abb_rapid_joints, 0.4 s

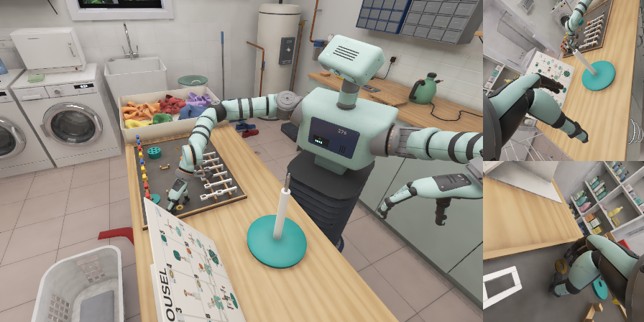R joints 74 65 -65 84 80 -59 54, 651 -292 6, 2 0 -100, 100 9 2, 20, tips 13 17 90, 14 62 91, 5 36 62. L joints -55 134 91 74 164 -97 -9, 502 294 309, 1 1 -100, -47 88 0, 81, tips 13 10 103, 18 -89 104, 3 -90 105. Torso joints 200. Base. Camera 935 231 647, -61 -51 -60, -66 75 2
T_ROB_R: MoveAbsJ [73.7,65.5,-65.0,84.0,79.7,-59.4,54.1], vmax, fine, tool0;
T_ROB_R: g_MoveTo 19.7;
T_ROB_R: Set_thumb [13.3,17.1,90.3];
T_ROB_R: Set_index [13.8,62.3,91.4];
T_ROB_R: Set_middle [5.1,36.3,62.4];
T_ROB_L: MoveAbsJ [-55.3,133.5,91.0,74.3,164.0,-96.6,-9.1], vmax, fine, tool0;
T_ROB_L: g_MoveTo 80.6;
T_ROB_L: Set_thumb [12.7,10.4,103.3];
T_ROB_L: Set_index [17.8,-89.1,104.2];
T_ROB_L: Set_middle [3.4,-89.6,105.2];
Set_torso [200.4];
Set_base [0.0,0.0,0.0];

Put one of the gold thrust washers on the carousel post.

T_ROB_R: MoveAbsJ [73.7,65.4,-65.1,83.9,79.7,-59.4,54.0], vmax, fine, tool0;
T_ROB_R: g_MoveTo 11.2;
T_ROB_R: Set_thumb [14.2,21.4,90.3];
T_ROB_R: Set_index [14.1,53.7,91.3];
T_ROB_R: Set_middle [5.1,36.3,61.7];
T_ROB_L: MoveAbsJ [-55.3,133.6,91.0,74.3,164.0,-96.6,-9.0], vmax, fine, tool0;
T_ROB_L: Set_thumb [12.7,10.3,103.3];
Set_base [0.0,-0.1,0.0];
